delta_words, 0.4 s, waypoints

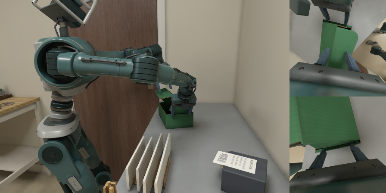R 170 346 926, -5 88 48, 100 0 10, 76. L 101 233 1016, 26 97 3, -96 26 -11, 50. Base. Camera 434, -1 26 97, 100 4 0

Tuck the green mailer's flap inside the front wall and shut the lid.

R left 2 down 13 near 1 tipnear 1 open 1 L right 14 down 43 away 2 tipaway 1 tipright 10
